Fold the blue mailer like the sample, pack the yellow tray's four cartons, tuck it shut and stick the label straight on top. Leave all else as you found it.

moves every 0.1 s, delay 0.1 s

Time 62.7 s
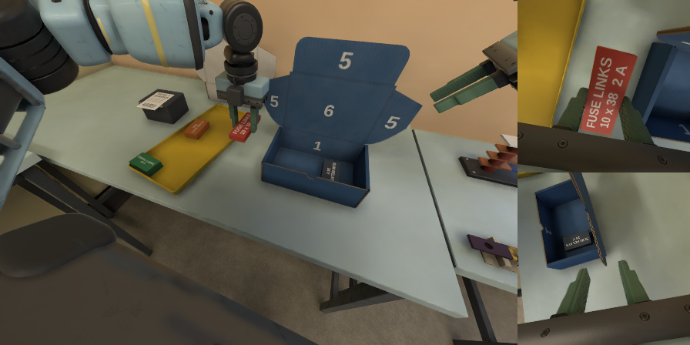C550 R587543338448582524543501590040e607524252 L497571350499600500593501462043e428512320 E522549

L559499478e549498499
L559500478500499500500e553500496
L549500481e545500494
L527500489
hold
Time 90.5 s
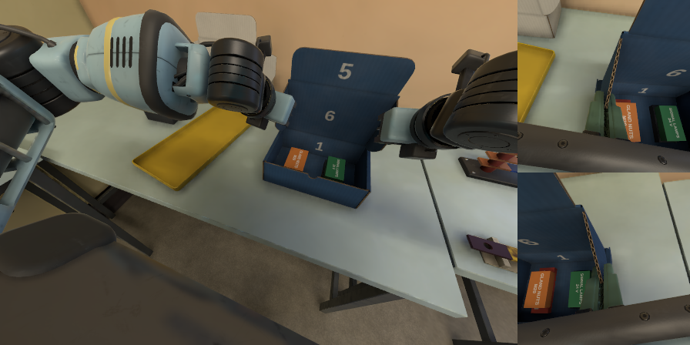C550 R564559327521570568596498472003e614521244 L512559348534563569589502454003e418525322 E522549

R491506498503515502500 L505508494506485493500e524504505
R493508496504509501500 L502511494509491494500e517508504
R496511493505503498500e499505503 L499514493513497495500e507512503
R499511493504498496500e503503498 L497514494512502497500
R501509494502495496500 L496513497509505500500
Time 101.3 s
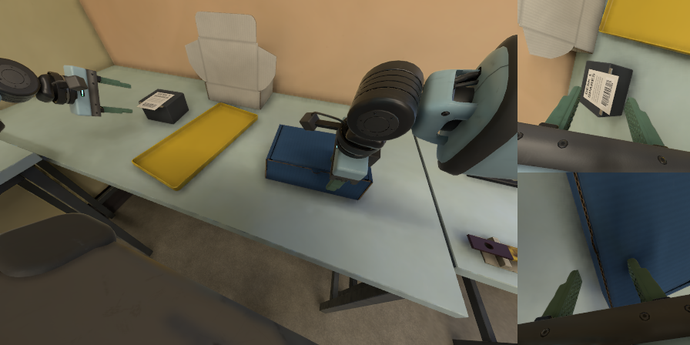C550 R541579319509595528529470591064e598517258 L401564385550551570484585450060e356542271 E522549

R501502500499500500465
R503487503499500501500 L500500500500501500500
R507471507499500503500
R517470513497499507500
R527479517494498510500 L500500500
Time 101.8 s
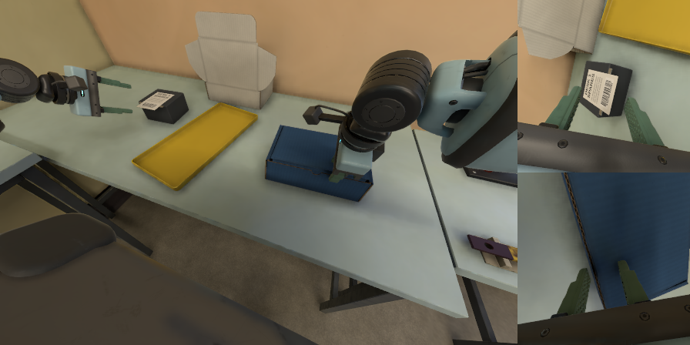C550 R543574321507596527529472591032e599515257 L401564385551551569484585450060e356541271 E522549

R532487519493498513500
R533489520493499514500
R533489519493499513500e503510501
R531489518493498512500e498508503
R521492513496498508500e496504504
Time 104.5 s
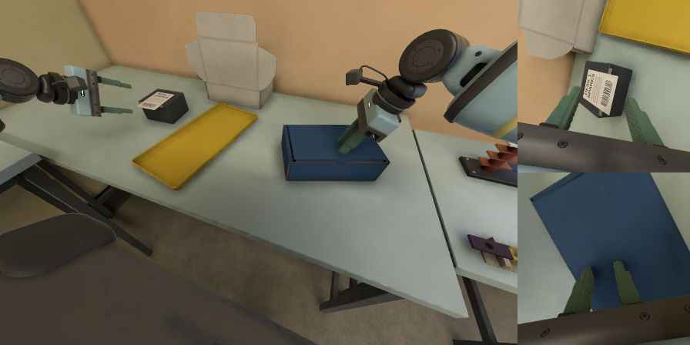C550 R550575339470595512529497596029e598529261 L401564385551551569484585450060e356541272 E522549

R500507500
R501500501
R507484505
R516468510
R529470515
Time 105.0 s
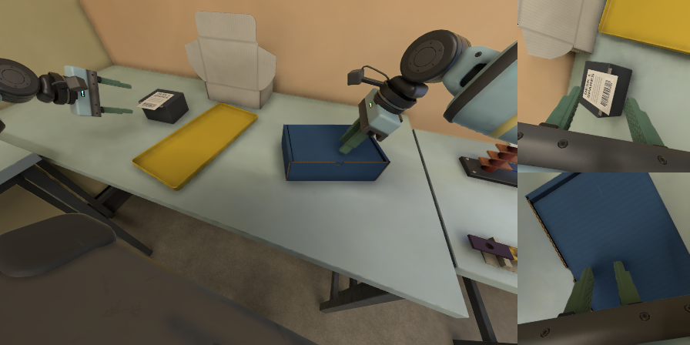C550 R553571340470595512529497596029e597528261 L401565385551551569484585450060e356541271 E522549

R541484518e489493506
R542491518e486495509
R536492515e482497510
R530494512e477498512
R517496507
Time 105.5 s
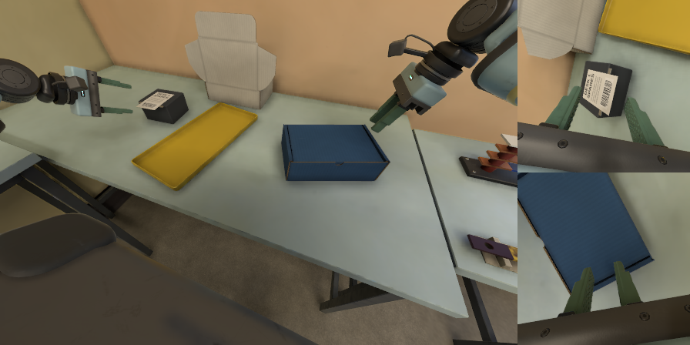C550 R572563349469594512528497596029e590525265 L401565385551551569484585450060e356541272 E522549

hold
hold
L500501502
L501507510
L501513519
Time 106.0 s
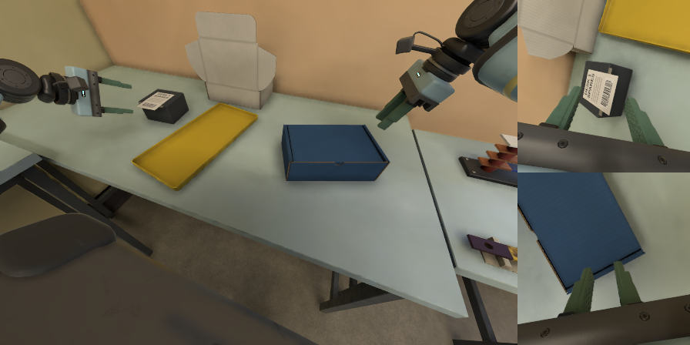C550 R575563350470595512528497596029e586524268 L401566387551551569484585450060e356541273 E522549

R501501501 L501516524500501500500
L501515524
L502511519
L503506512500500501460
L502502505500500501460
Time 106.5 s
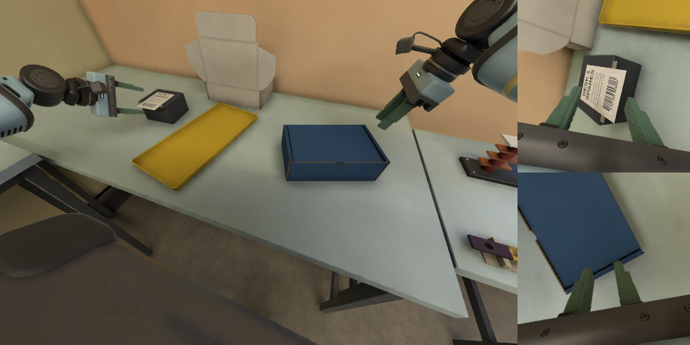C550 R575563350470595512529497596029e586524267 L402572397551551569483585450060e361538282 E522549

L500501501500500500460
L499500500500500500460
L500500500500500500472
hold
hold
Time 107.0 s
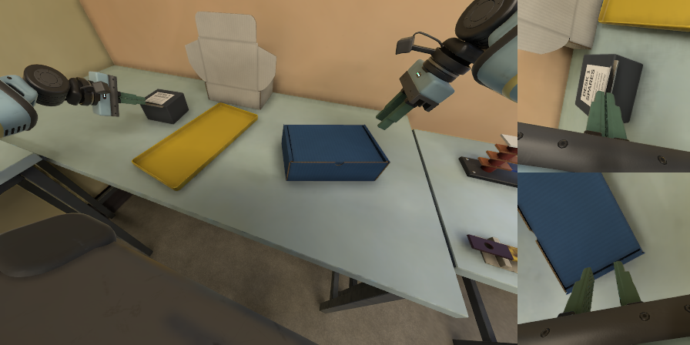C550 R575563350470595512529497596029e586524268 L403573398551551569483585450000e362538284 E522549

R500500500
hold
hold
L500482498
R500500500 L500464495
L502456490
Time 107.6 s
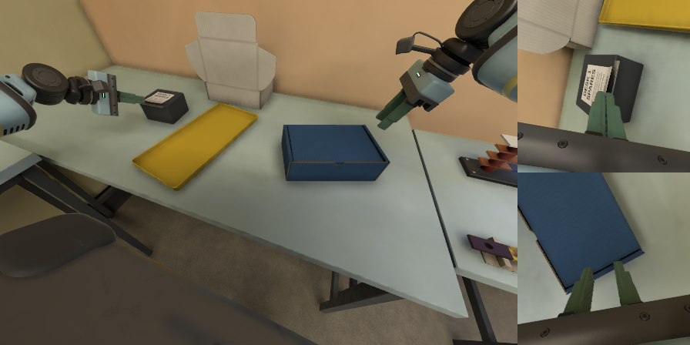C550 R575563350470595512529497596029e586524267 L403568397551551569483585450000e361538282 E522549

L509457489499499500500
L529470487498498500500
L548483485497497501500
L558492484497497501500
L561497483497496500500
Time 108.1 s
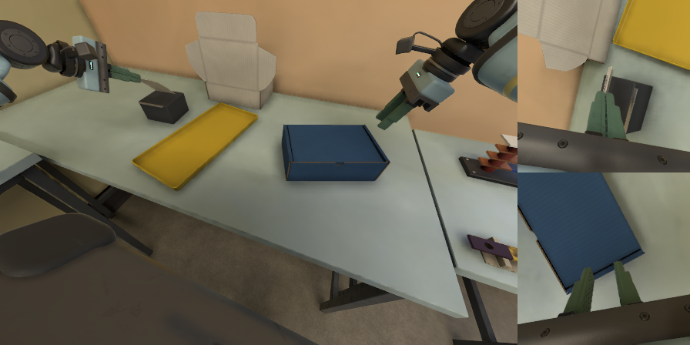C550 R575563350470595512529497596029e586524267 L414552391549554569483583447000e360536282 E522549

L561500483497496500500
L561498483497496500500
L561498483496496500500e519485524
L562499483496496500500e523482528
L561498484497496500500e528482530
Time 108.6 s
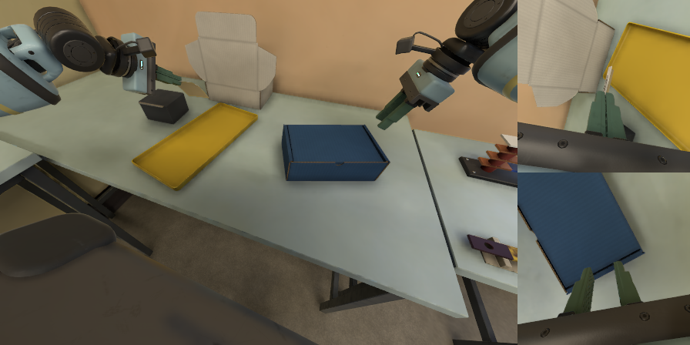C550 R575563350470595512529497596029e586524267 L448551381544558568486580441000e367532292 E522549

L561499483497496500500e533481531
L561498483497496500500e540480532
L562498483497496500500e544481531
L562499483496496501500e549480529
L562498483496497501500e554481526
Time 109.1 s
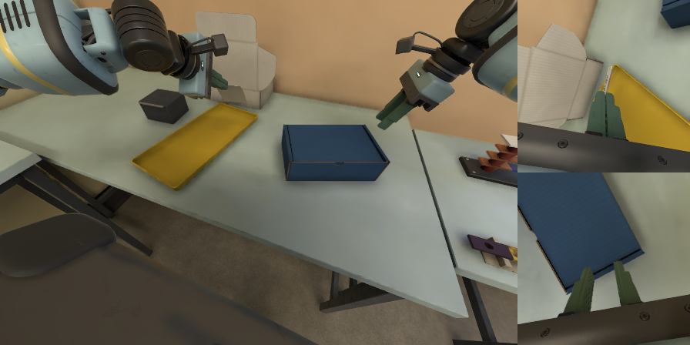C550 R575563350470595512529497596029e586524267 L481550371538562568490576436000e387521308 E522549

L561498482497497500500e558484522
L561499482497496500500e561486518
L561498483497496500500e563487513
L562498482497497500500e565489508
L562499482497497501500e567492503
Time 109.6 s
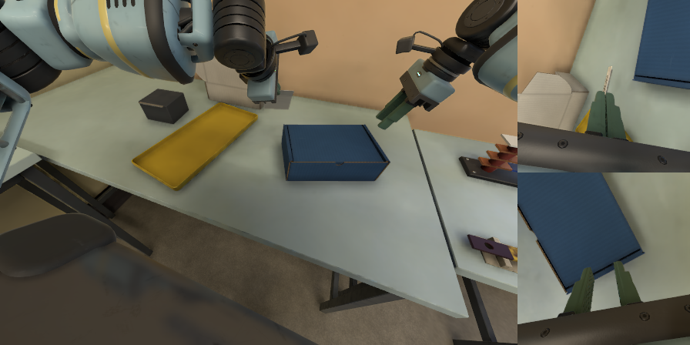C550 R575563350470595512529497596029e586524267 L514549361533567566494571430000e419512319 E522549

L561499482497497501500e566492497
L561499482497496500500e566496492
L557498483497497500500e560498488
L536499489498498500500
L512499496
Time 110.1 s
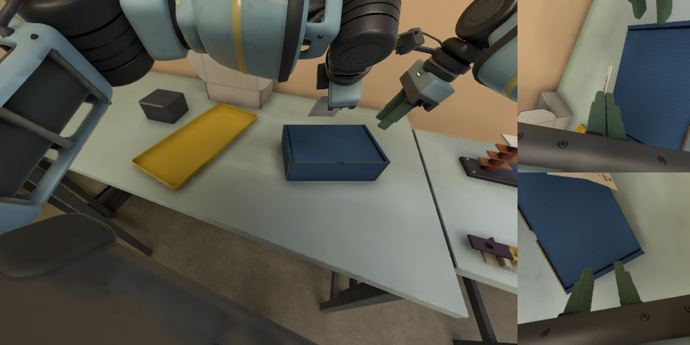C550 R575563350470595512529497596029e586524267 L547549351528572564498567425000e454509317 E522549

hold
hold
hold
hold
R492502501 L498509495
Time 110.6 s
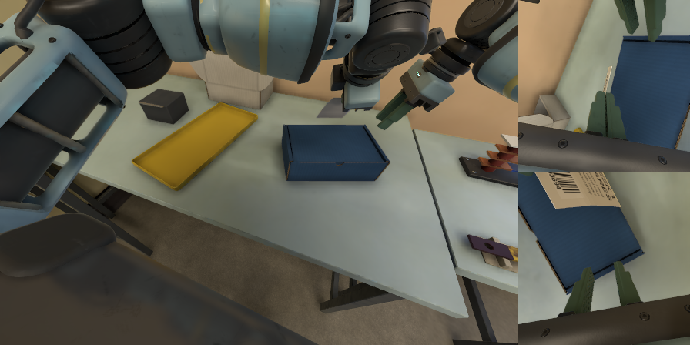C550 R575563350470595512529497596029e586524267 L550549350527572564499566425000e458509316 E522549

R484505503 L496517489
R481506504 L496520486
R482506503 L498519484
R482506503 L500519483
R482506503 L500520484
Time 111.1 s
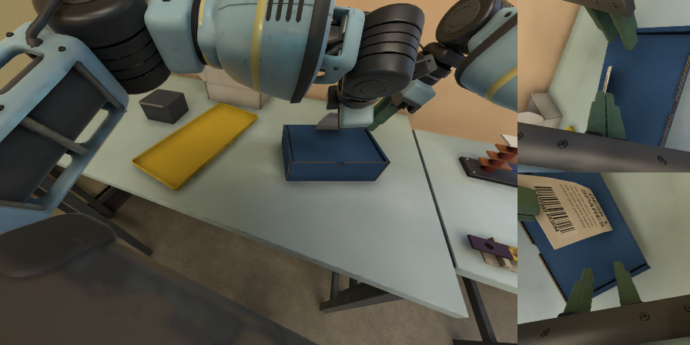C550 R568565351470595512529497596029e585526268 L549556344527572564499567425000e457512317 E522549

R481505503 L500521487
R481505504 L500523489e504507501
R482505504 L501524492e503507501
R483505503 L500523494
R489504501 L500514497
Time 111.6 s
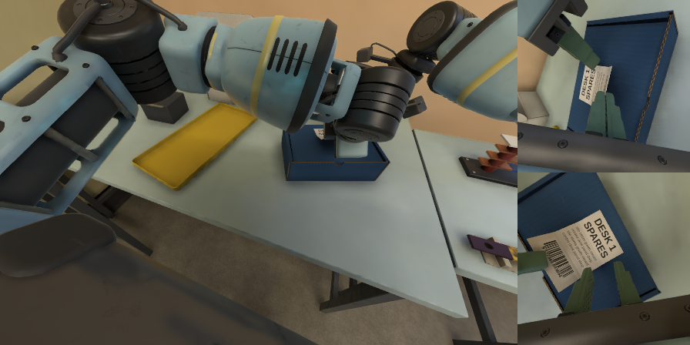C550 R558568353470595512529497596029e581527270 L549568338527572564499567425000e459516318 E522549

L500505499
R501500500 L500500500
hold
hold
hold
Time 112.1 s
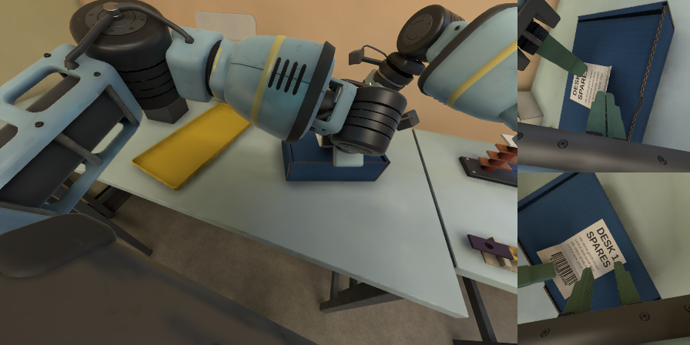C550 R555569354470595512529497596029e580528271 L549572337527572564499566425000e460518318 E522549

R494509497
R490517495
R493521496e509507497
R497517498
R500511499
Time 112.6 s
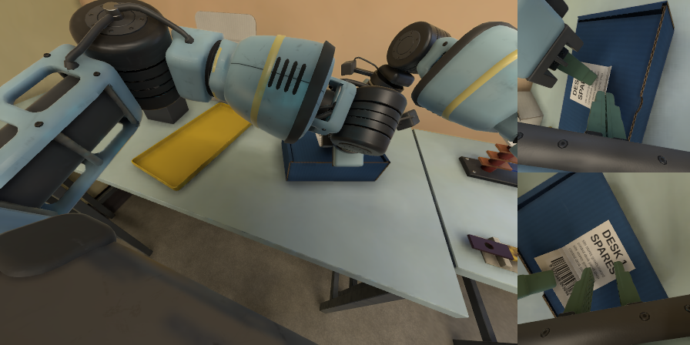C550 R552575352470595512529497596029e583530270 L549572337527572564499566425000e459518318 E522549

L500500500500500500514
L500499500
L499498498
L495488490
R501508500 L488479482500500500540
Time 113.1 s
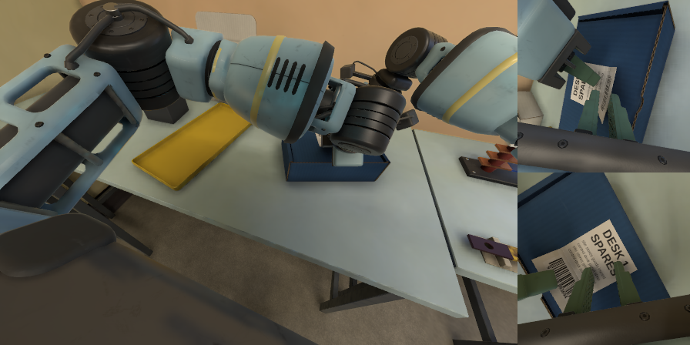C550 R552576352469594512529497596029e584530270 L548571336527572564499566425014e459517318 E522549

R501501501 L474479485500500500540
R498495501 L460484493500500500531e463485504
R484493501 L452487497e455487504
R470496500 L450488498e452490502
R477506500 L449489498
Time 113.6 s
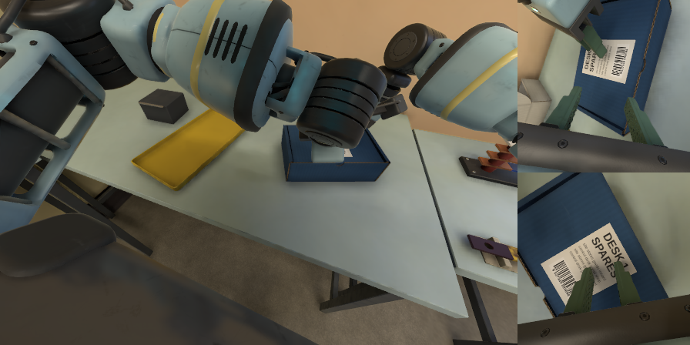C550 R549574352470594512529497596029e582529270 L532562331528572564499567426059e444511319 E522549

R492513500 L452490499
R500511500 L471494500
R501508500
R501501500 L500501501
R501495498
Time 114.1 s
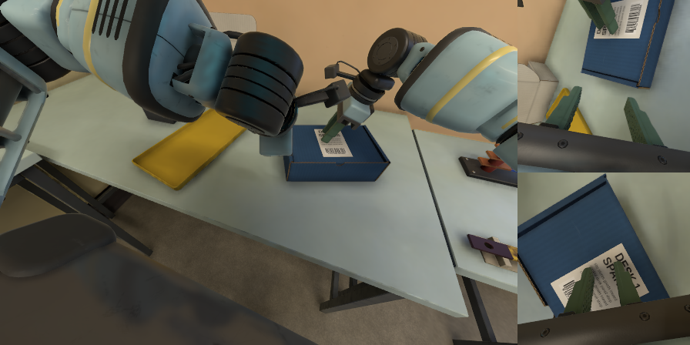C549 R544575352469594513529496596028e581530271 L514558330528572564499567426059e426509319 E522549

R500493486
R500495472e535493483
R501501470e534493482
R500510483
R499514496
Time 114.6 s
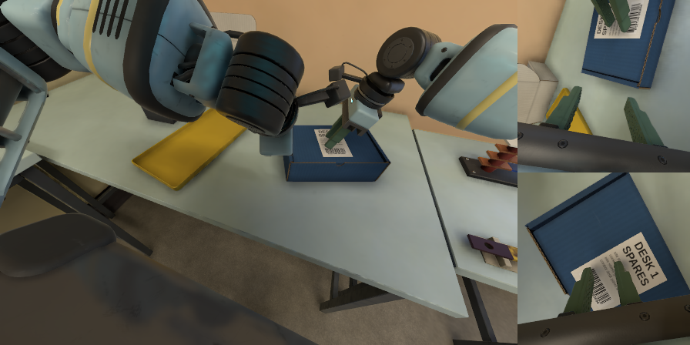C549 R544574342470595513529496596029e592528265 L514558330527572564499567425059e425509319 E522549

R499509500
R500505501
R500498501
R506493501
R521492500
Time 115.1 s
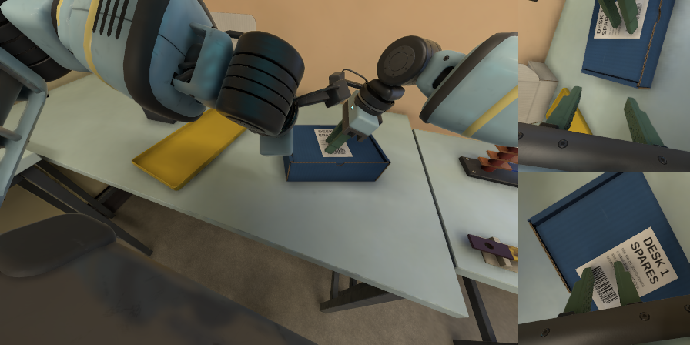C550 R544576341470595512529497596029e592528265 L514558330527572564499567425059e426509319 E522549

R529499499
R518510500
R505514501
R499509500
R501500500500500500531
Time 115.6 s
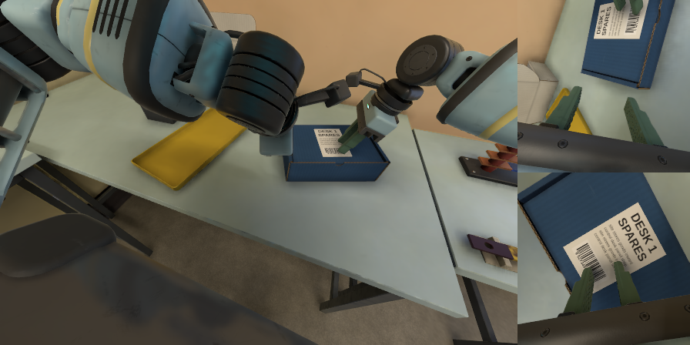C550 R552576342469594512529497596029e596530263 L514558330527572564499567425059e425509319 E522549

R507480500e499487499 Le500500500
R518463501e501480496
R533464499e505483494
R545475499e508490492
R551480500e506492495
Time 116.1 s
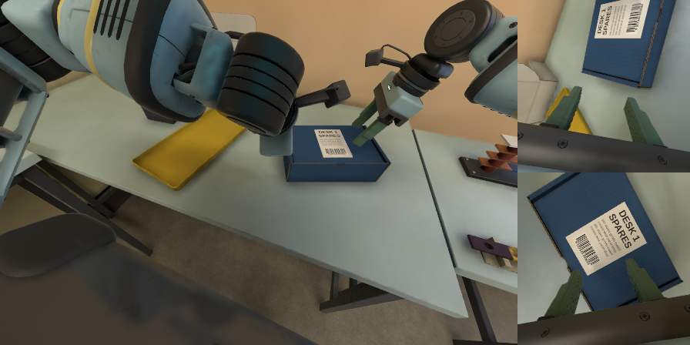C549 R560565341470594512528497596060e598524261 L514558330528572564499567425059e426509319 E522549

R543483499
R523492499
R506497500
hold
hold
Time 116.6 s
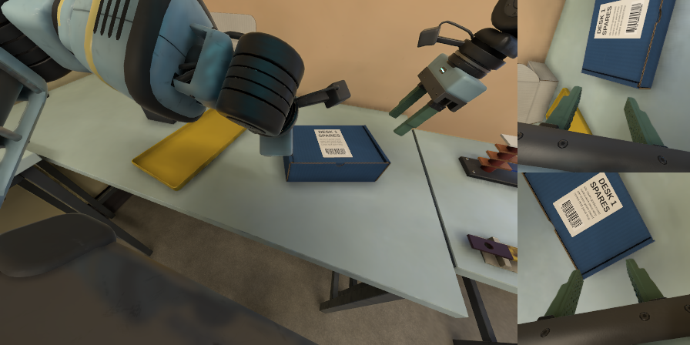C550 R577558341469594512528497596060e599522259 L514558330527572564499567425059e426509319 E522549

hold
hold
hold
hold
hold
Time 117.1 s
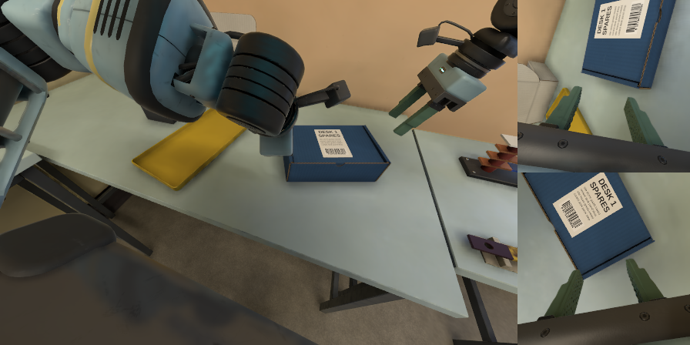C550 R577558341470594512529497596060e599522259 L514558330527572564499567425059e426509319 E522549

hold
hold
hold
hold
hold
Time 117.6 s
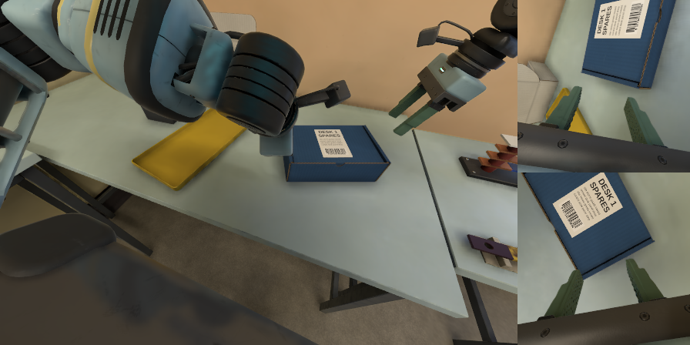C550 R577558341470594512529497596060e599522259 L514558330527572564499567425059e426509319 E522549

done
